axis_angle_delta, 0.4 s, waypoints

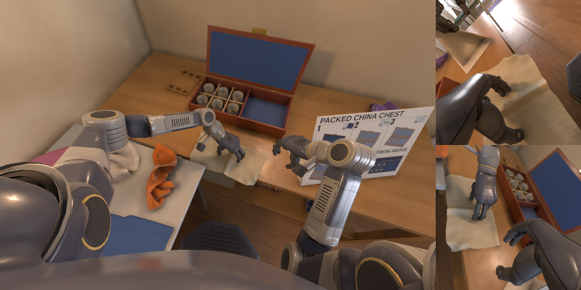R 405 -176 932, 0 0 -100, 82 58 0, 46, tips 14 16 124, 24 77 125, 7 77 125, -10 40 66, -21 39 60. L 457 16 795, 0 -1 -100, 19 98 -1, 73, tips 15 -3 124, 24 -91 125, 6 -90 125, -9 -40 65, -21 -39 59. Base. Head 9 59. Camera 100 11 1476, 51 8 -86, 16 -99 0

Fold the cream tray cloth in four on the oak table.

right position: 0.0 0.0 0.0; gripper: 4.6; thumb: 0.0 0.1 0.0; index: 0.0 -0.1 0.0; middle: 0.0 0.0 0.0; ring: 0.0 0.0 0.0; little: 0.0 0.0 0.0
left position: 0.0 0.0 -0.1; gripper: 5.8; thumb: 0.1 -1.6 0.1; index: -0.1 0.8 0.1; middle: 0.0 0.8 0.0; ring: 0.0 0.0 -0.1; little: 0.0 0.0 -0.2
base: 0.0 0.0 0.0
